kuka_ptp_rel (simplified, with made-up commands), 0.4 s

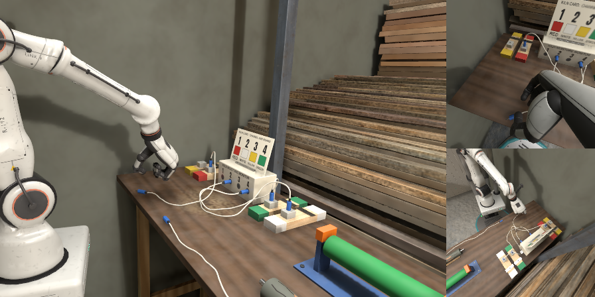R joints -27 -13 132 10 45 2, 386 286 67, -38 35 -86, 93 18 -34, 20, tips 24 38 155, 24 96 157, 9 62 105, -14 58 94, -31 55 84. Torso joints 398. Base. Camera 266 -809 443, 33 91 -24, 94 -33 5

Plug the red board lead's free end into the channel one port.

PTP_REL {A1 5.07, A2 -0.33, A3 6.09, A4 24.88, A5 -1.61, A6 -41.87}
GRIP(19.6)
